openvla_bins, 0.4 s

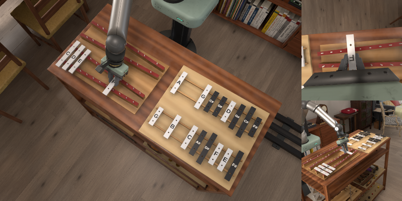R -167 -86 1084, -16 58 80, -83 -52 21, 22. Base. Camera 1942, -2 -33 -94

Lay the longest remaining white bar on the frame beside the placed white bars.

65 85 145 128 128 128 30 128 128 128
